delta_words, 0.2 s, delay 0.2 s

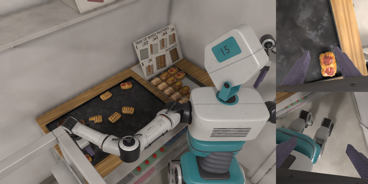R 585 868 896, -13 98 -15, 98 16 16, 128. L -261 1096 643, 16 98 12, 58 1 -82, 62. Base. Camera 1183, 0 72 70, 100 0 0

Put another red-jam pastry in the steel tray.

R right 0 tipaway 0 L left 34 down 21 near 38 tipnear 1 tipleft 1
